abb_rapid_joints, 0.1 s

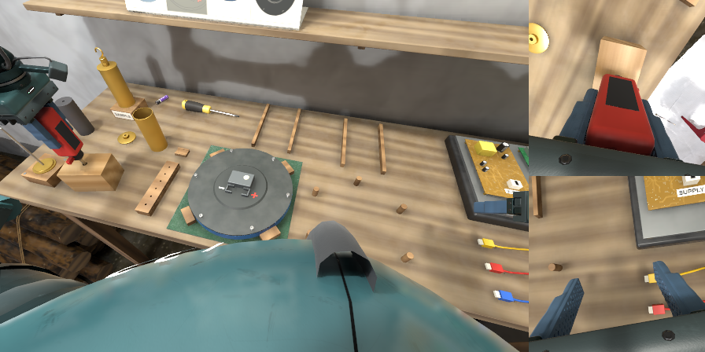R joints 77 91 -90 128 -117 56 40, 412 -364 133, 49 4 -87, 9 -100 0, 76. L joints 71 92 -71 97 -89 90 -71, 358 536 167, 0 0 -100, -97 -25 0, 42. Torso joints 397. Base. Head 14 53. Camera 101 18 517, 58 15 -80, 24 -97 0
T_ROB_R: MoveAbsJ [76.8,90.9,-89.5,128.1,-116.6,55.9,40.1], vmax, fine, tool0;
T_ROB_R: g_MoveTo 76.5;
T_ROB_L: MoveAbsJ [70.7,92.3,-70.9,96.5,-89.1,89.9,-71.1], vmax, fine, tool0;
T_ROB_L: g_MoveTo 41.9;
Set_torso [397.3];
Set_base [0.0,0.0,0.0];
Set_head [14.0,53.0];

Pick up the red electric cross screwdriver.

T_ROB_R: MoveAbsJ [76.8,91.0,-89.5,128.2,-116.6,55.8,40.0], vmax, fine, tool0;
T_ROB_L: MoveAbsJ [71.9,92.2,-69.1,96.6,-88.8,93.2,-71.0], vmax, fine, tool0;
T_ROB_L: g_MoveTo 31.8;
Set_base [-0.1,0.0,0.0];
